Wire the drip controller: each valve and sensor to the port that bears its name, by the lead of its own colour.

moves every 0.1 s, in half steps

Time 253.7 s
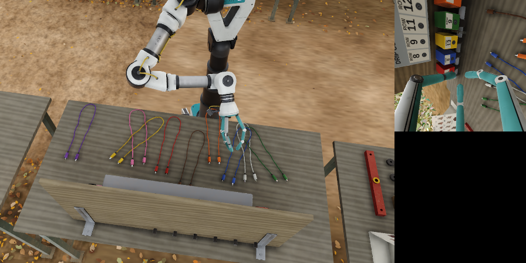C558 R554800416513566426544563564025t500482700i516509700m484509700e455751473

R568616518509510547500
R569620519509510547500
R568620518509510541500
R566616519509508537500
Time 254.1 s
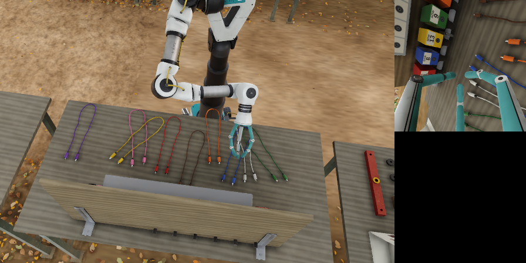C558 R564821419490571430530569566025t500482700i516509700m484509700e481760468

R556602517507506528500e614538509
R544582514503504520500e588528512
R527550509
R513524507
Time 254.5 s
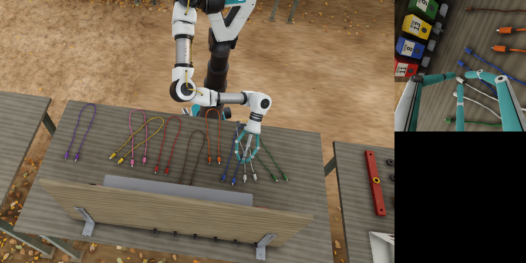C558 R571836421478571433522571567025t500482700i516509700m484509700e498766470

hold
hold
hold
hold
hold
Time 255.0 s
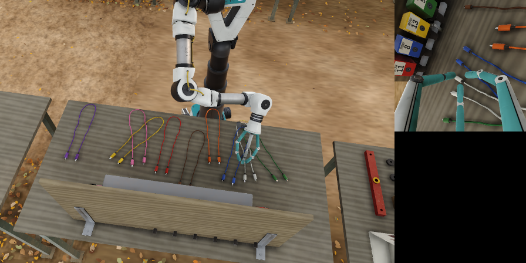C558 R572837422478571433522571567025t500482700i516509700m484509700e499767470

hold
R500498500
hold
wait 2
R490508485t500504500i497498500m503498500
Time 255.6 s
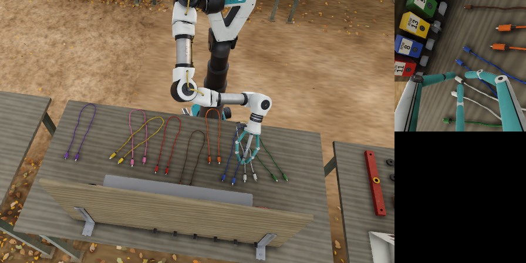C558 R572838421478571433522571567025t500482700i516509700m484509700e499766470

R480518465t500505500i495497500m505497500
R468528446
R464534442t500511496i487493495m513493495
R469542448t500501500i499499500m501499500
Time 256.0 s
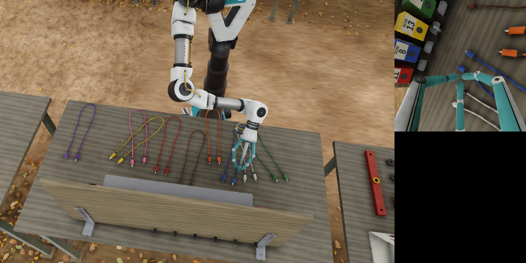C558 R566843412478571433522571567003t500492698i507504697m493504697e496766470

R475548459
R485550471
R494546482
R498536491
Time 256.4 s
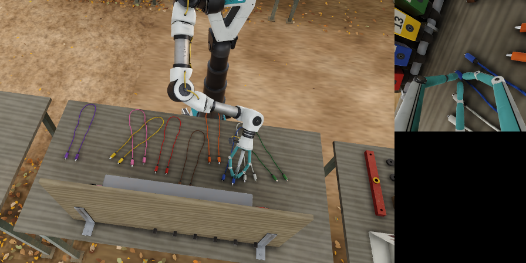C558 R563851407478571433522571567012t500488700i511506700m489506700e495768471

R499526496
hold
R500504500
R501502502501500502500i500501500m500501500
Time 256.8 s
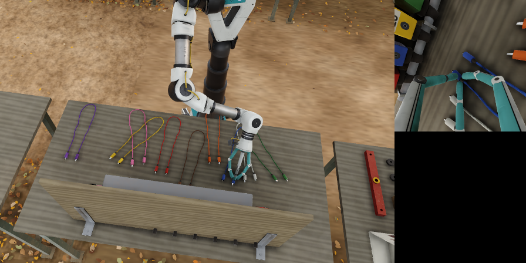C558 R563853407478571433522571567012t500487700i511505699m489505699e496769472

Ri500502500m500502500
hold
hold
Rt500485500i478489490m522490490
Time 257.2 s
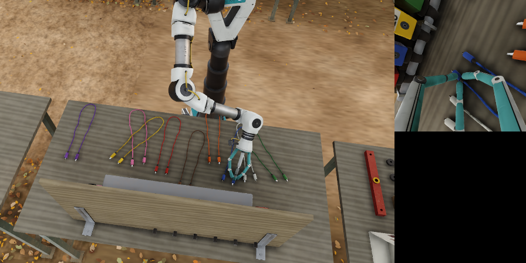C558 R563854407478571433522571567011t500487700i511505699m489505699e497769472

Rt500487498i477489489m523489489
Rt500488498i480491491m520491491
Rt500499500i481498493m518498493
Rt500503501i482500494m518500494
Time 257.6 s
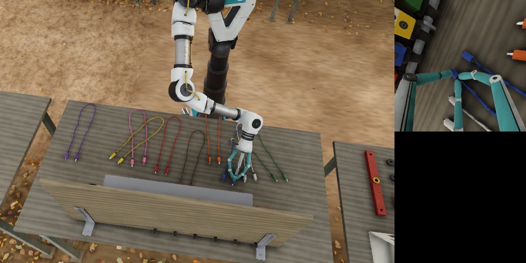C558 R563854407478571433522571567015t500474699i508498696m493498696e497769472

hold
hold
hold
hold
R501480502
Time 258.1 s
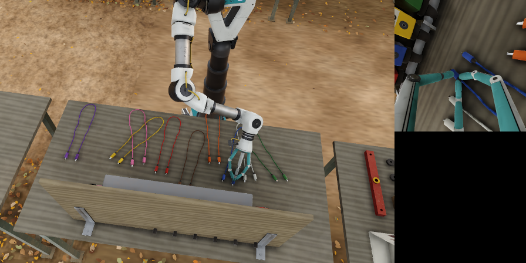C558 R563854407478571433522571567013t500477699i508499697m493499697e497769472

R500460500
R501434494
R500420487500496500500
R503410465500488500500e472450471
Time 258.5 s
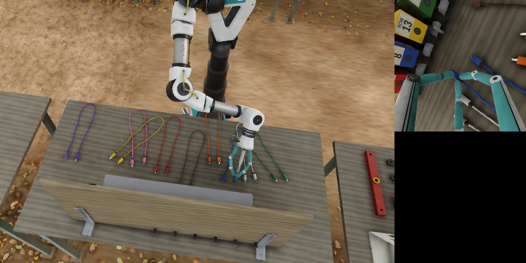C558 R563844405479571433521570568013t500477699i508499697m493500697e494766470

R504410441500482500500e468438466
R504428415498476501500
R506450401497474500500
R502470399497480500500
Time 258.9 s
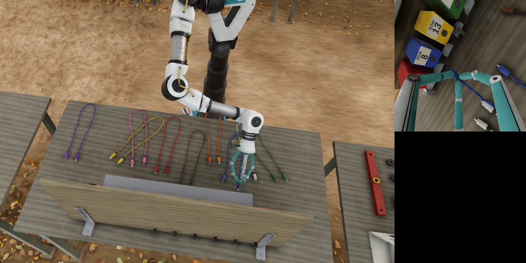C558 R564833390488570430512571569013t500477699i508499697m493500697e489756465

R501482408499486498500
R499488427
R499494447
R499494470
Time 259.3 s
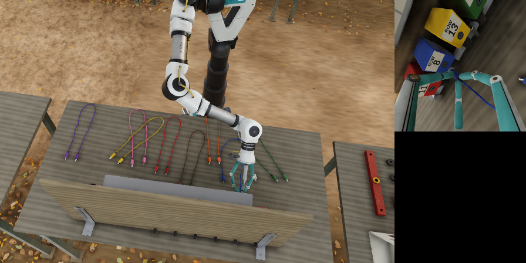C558 R564831378491571430509571570013t500477699i508499697m493500697e490753463

hold
hold
hold
hold
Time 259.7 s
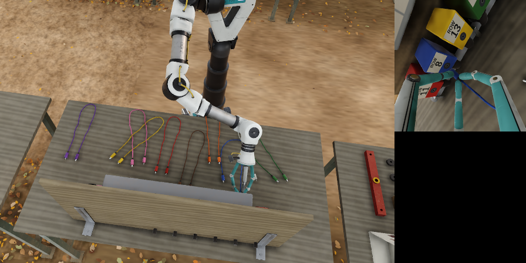C558 R564831377491570430509571570013t500477699i508499697m493500697e491753463

hold
hold
hold
R501500494500498500500
R500502487503498500500
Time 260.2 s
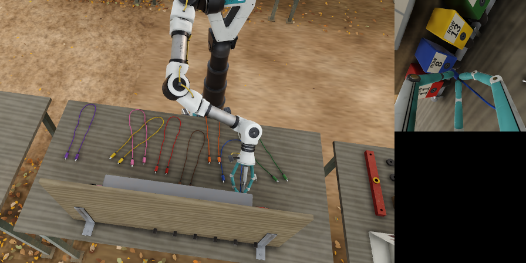C558 R564831377492570430509571570013t500477699i508499697m493500697e490753463

R499502480
R500500477
R499498480
R498496481
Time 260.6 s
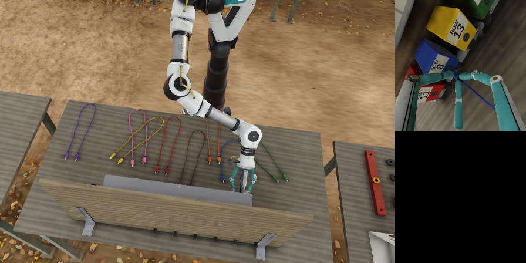C558 R564832373492571430509570571013t500477699i508499697m493500697e492752463

R496492482
R494490479
R493486475
R492486471
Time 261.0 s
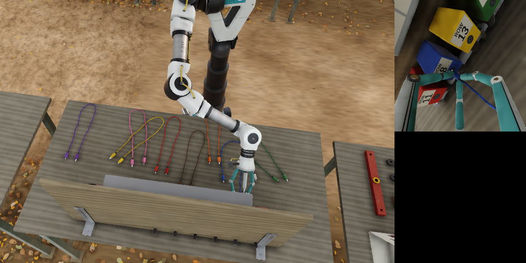C558 R563831370492572431509570571013t500477699i508503697m493503697e492751462

R491486469
R490488467
hold
R491492479t500501501i483490493m519489493
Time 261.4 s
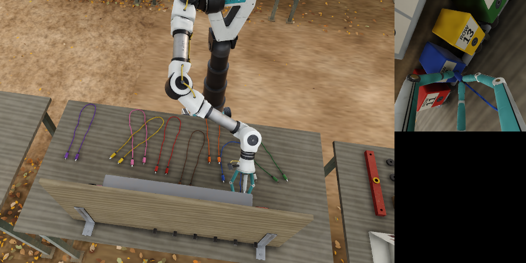C558 R563830368493572431508569572018t500477699i507509697m492509698e493751462

Ri483489493m519489493
hold
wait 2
R495502494
R499508506
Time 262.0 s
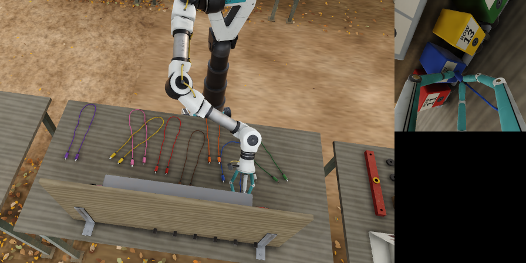C558 R563829368493572431509569572018t500478700i507509698m492510698e493750462

R504512515
R505512519
R504508518
hold
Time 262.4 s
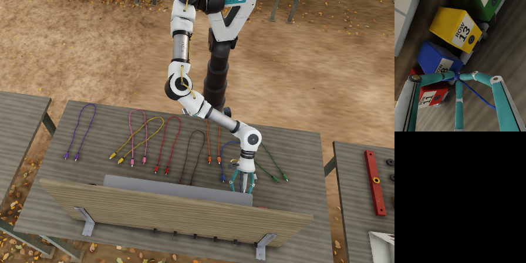C558 R563831369492571430509570571012t500478700i507500697m492501697e493752463

Ri483498494m518498494
Ri483500494
hold
hold
Rt500503499i511512503m490511502
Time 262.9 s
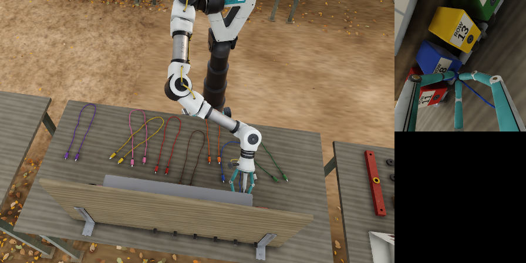C558 R563832370492571430509570571012t500478700i507499697m492500698e493752463

Ri513514503m488513502
Ri514515503m487514502
Rt500502500i505503501m495504501
R503494508t500502500i498498500m501498500
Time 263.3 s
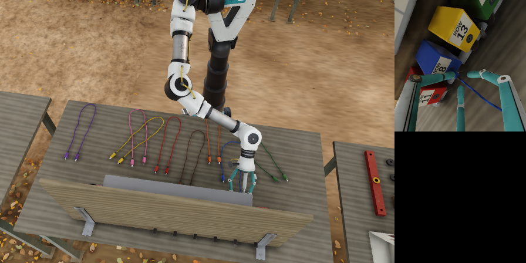C558 R563832370492571430509570571033t500480699i520514700m480513700e493752463

R504488518t500502500i496496500m503496500e495490497
R505478532t500502500
R504466550
R499460572m501500500
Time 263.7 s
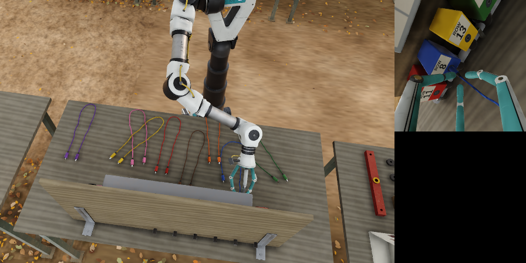C558 R564829375492571430509570571025t500482700i516510700m483509700e491751462

R492458593500496500500t500499500i500499500m501500500
R482466609500494500500
R472484619500490500500
R464500625498488501500
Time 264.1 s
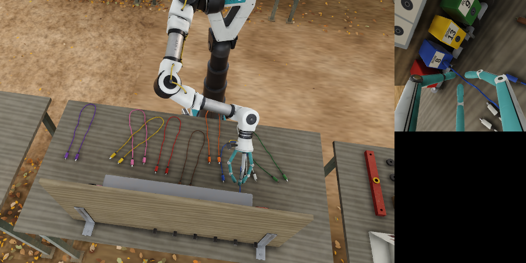C558 R562824391495571430507570571025t500481700i516509700m484509699e480750464

R464510628500486503500e426510523
R465514630500486500500e433512525
R468516627500486500500
R467526623500486500500
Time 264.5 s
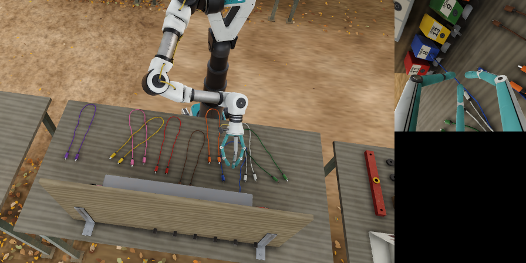C558 R556826413500571429501571571025t500481700i516509700m484509699e468752468

R471536612500488500500
R475548584501490502500
R485554545
R493548513
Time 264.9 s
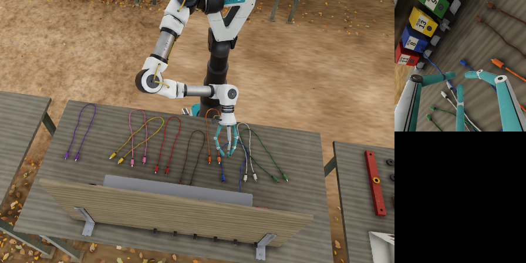C558 R551833428505571430496571571025t500481700i516509700m484509699e462757473

R498530501
hold
hold
hold
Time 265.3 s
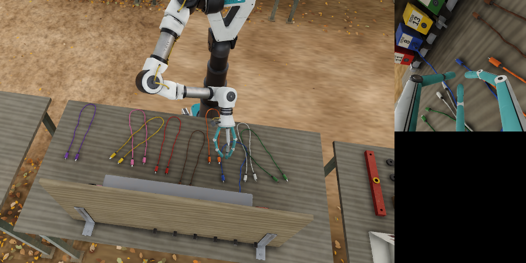C558 R551837428505571430495570571025t500481700i516509700m484509699e462759474

hold
R498508481t500505500i495497500m504497500
R495518458498498501500
R490528436t500505500m504497500
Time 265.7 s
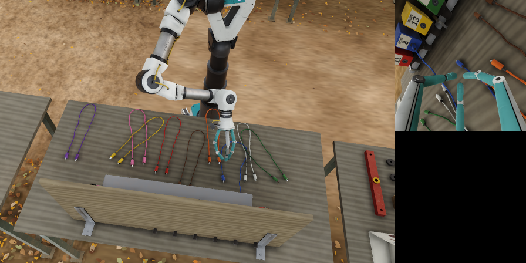C558 R550839424505571430495571571016t500486700i512507700m487507699e462758474

R490534429497496500500t500510497i487493495m512493496e496488495
R491542433499496498500t500501500i499500500m501500500
R493548447
R498550466m495503502
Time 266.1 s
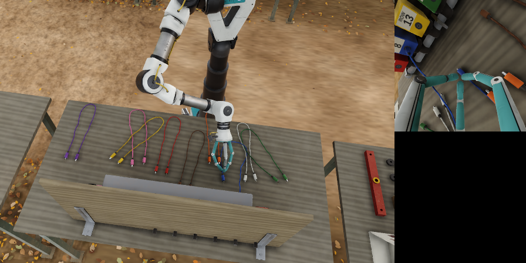C558 R549847413506570429494571570011t500488699i510506699m490506699e463758473

R501546479
R501536489
R501526494
R502514499
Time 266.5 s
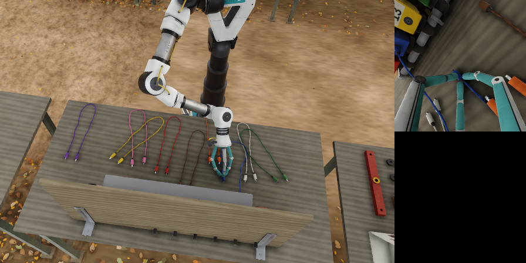C558 R549853410506570429494571570012t500487700i510505699m489506699e465760474

hold
hold
Ri501502500
Rm499502501
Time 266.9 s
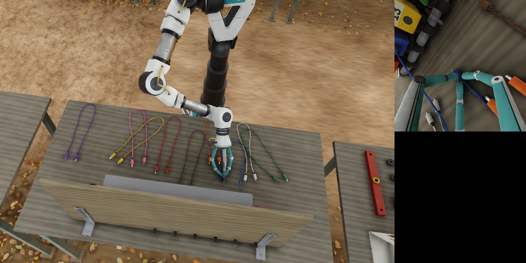C558 R549853410506570429494571570011t500487700i511505699m490505699e465761474

hold
Rt500488500i478490490m521489490
Rt500486499i477489489m522489489
R501500502t500486500i480490491m520491491
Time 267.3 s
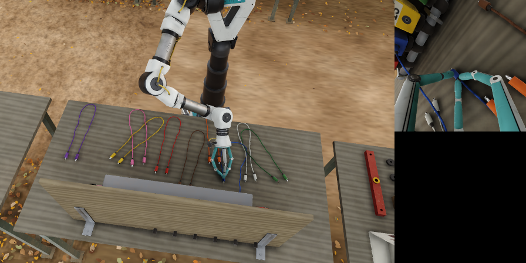C558 R549854410506570429494571570014t500475699i507498696m492498696e465761474

Rt500499500i482498493m518499493
Rt500506500i483500494m518501494
hold
hold
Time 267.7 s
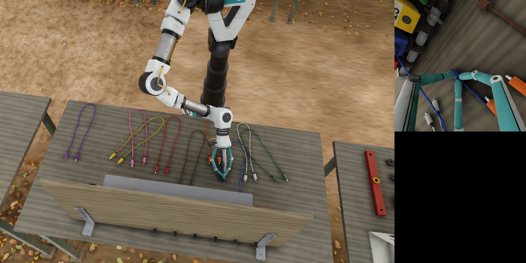C558 R549854410506570429494571570011t500479699i508500697m493499697e465761474

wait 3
R501480502
R502462499
R503436495
R507420492
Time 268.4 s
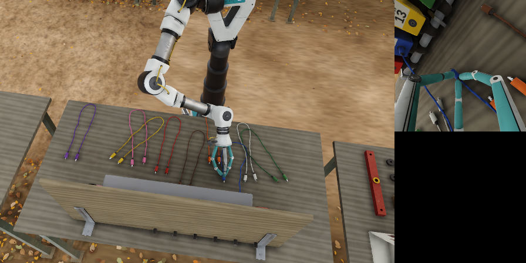C558 R549849409506570429494571570011t500479699i508500697m493499697e464759473

R509402483500504500500
R512390473500508500500e497448474
R516384462498512501500e509444470
R520384454500514503500
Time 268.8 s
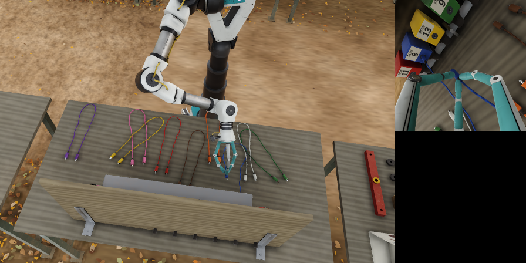C558 R550832405504570429497571570011t500479699i508500697m493499697e463751469

R523384446500514503500
R524386440500516500500
R522390434500516500500
R523396429500516500500
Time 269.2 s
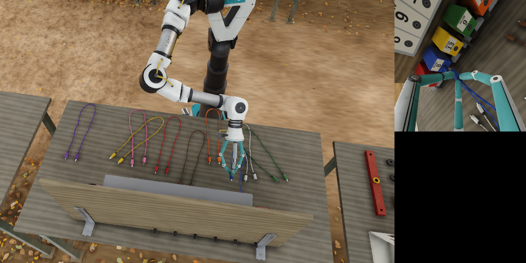C558 R553813395498570429502571570011t500479699i508500697m493499697e468742464

R521406420500514500500
R518418417498512501500
R511438417498508501500
R506460424498506501500
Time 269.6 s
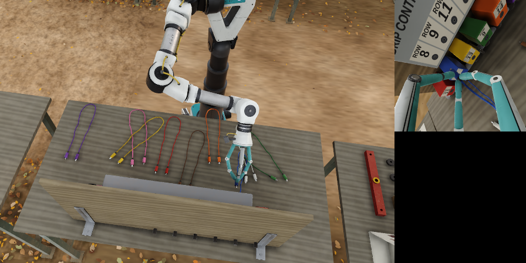C558 R556799381492570429507571570011t500479699i508500697m493499697e476735460

R502480435
R500492452
R499496470
hold
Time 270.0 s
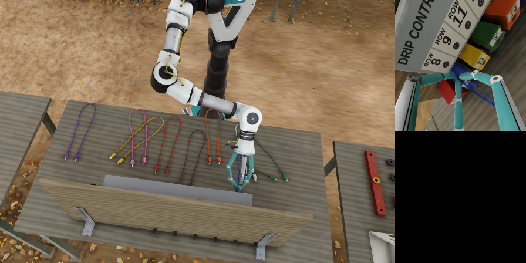C558 R555797371491570430508571570011t500479699i508500697m493499697e479734459

hold
hold
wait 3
R501498504
R502498506
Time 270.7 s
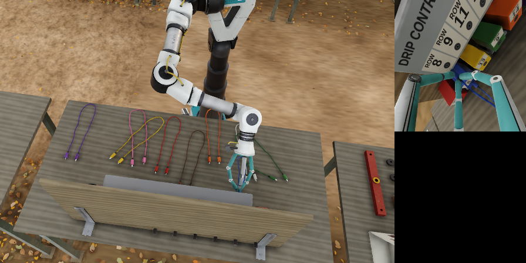C558 R555797370491570429508571570011t500479699i508500697m493499697e479734459

hold
hold
hold
R502498496502498499500
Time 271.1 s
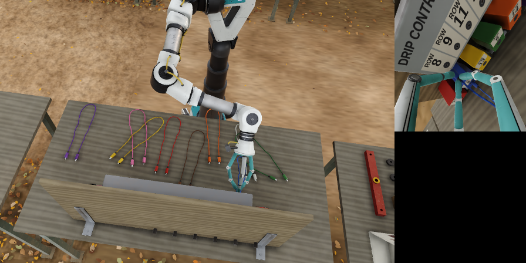C558 R555797371491570429508571570011t500479699i508500697m493499697e479734459

R500498490
R499498486504498499500
R499498483
R500498484
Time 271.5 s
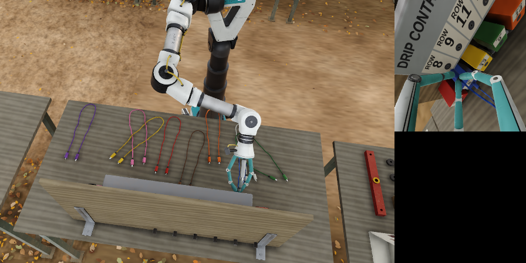C558 R555798368492572431508570571011t500479699i508500697m493499697e480734458

R500498484
R499496486
R498494484
R498492484e503490498
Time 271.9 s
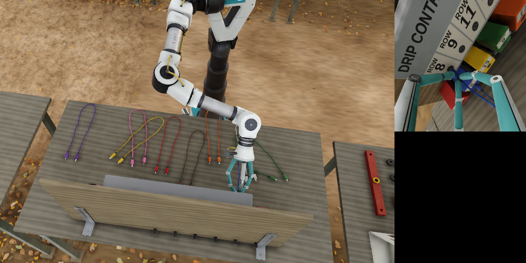C558 R555798365492572431508570571011t500479699i508500697m493500697e481733458

R496492482
R494490479
R491490476
R492490473
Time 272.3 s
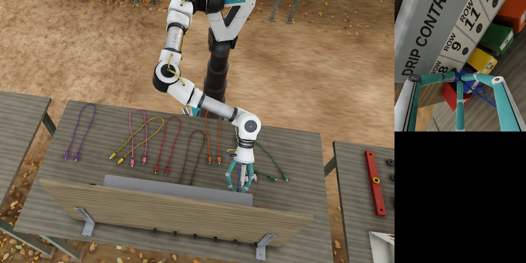C558 R554797363492572431508569572013t500479699i508505697m493504697e481732458

R490490472
R490490472
R489490470
R489492473t500501501
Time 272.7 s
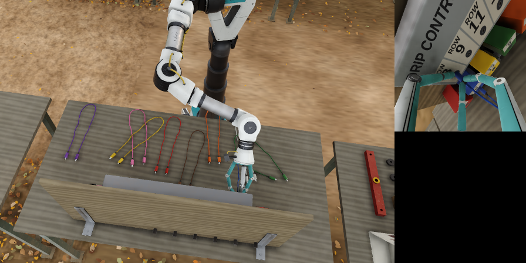C558 R554796361493572431507569572019t500479699i507511697m492511697e482731458

R490496477
R494500487
R496506495
R500508503
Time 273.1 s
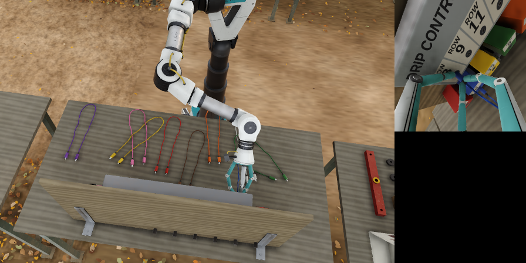C558 R554796361493572431507569572017t500480700i508510697m492509697e482731458

R500508510
R504508515
R504508518
R504504515
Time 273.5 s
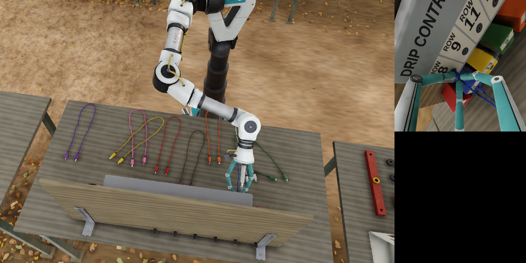C558 R554797363492572431508570571011t500480700i508501697m493501697e481732458

R504502512
hold
hold
R503498508
hold
